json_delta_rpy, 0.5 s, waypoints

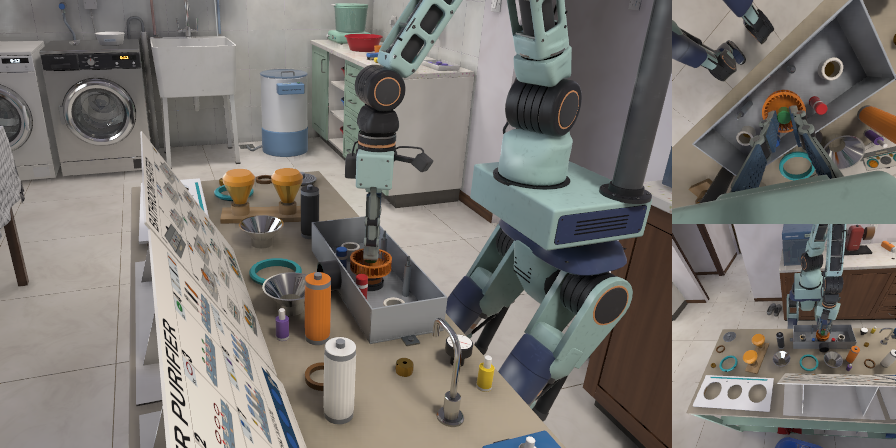R 394 56 906, 0 1 -100, 42 91 1, 21. Base. Camera 754 910 1361, -29 -86 -41, -95 31 2

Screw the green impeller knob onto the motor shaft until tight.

{"arm": {"position": {"x": 0.0, "y": 0.0, "z": -11.8}, "rotation": {"roll": -0.1, "pitch": 0.0, "yaw": 0.0}, "grip": 0.08}, "base": {"forward": -0.1, "left": 0.1, "turn_left": 0.0}}
